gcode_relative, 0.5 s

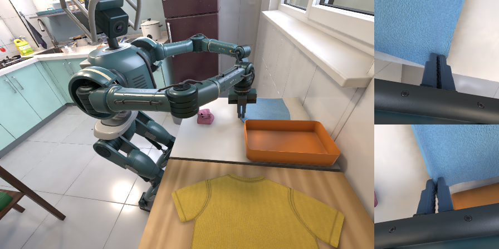R 547 -8 806, 5 0 -100, 100 -2 5, 6. L 556 195 805, 4 -17 -98, -100 2 -5, 3. Base. Camera 479 -653 1269, -22 75 -62, 97 19 -12

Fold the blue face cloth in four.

T1 G91 G1 X-87.0 Y-1.7 Z48.6 A0.0 B0.7 C1.3 S7.3
T2 G91 G1 X-94.3 Y-2.6 Z47.9 A0.0 B0.8 C0.8 S0.0
